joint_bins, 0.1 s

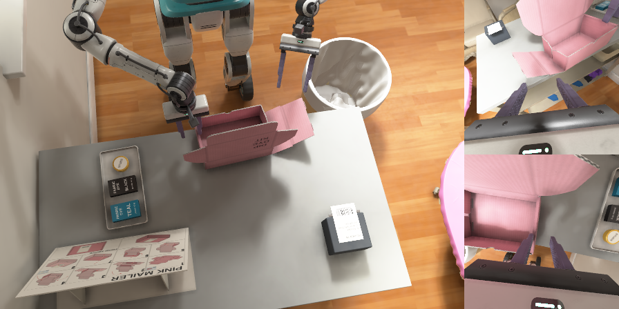R joints 76 29 -90 83 74 -78 53, 534 -136 853, 10 1 -99, 5 -100 -1, 44. L joints 25 74 -69 131 1 -41 65, 427 232 848, 70 -25 -67, -39 -92 -6, 80. Torso joints 400. Base. Camera 1061 -126 2083, -33 8 -94, 19 98 2

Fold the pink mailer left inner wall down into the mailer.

128 128 128 128 128 128 128 88 119 124 133 116 112 129 148 158 128 128 128 128
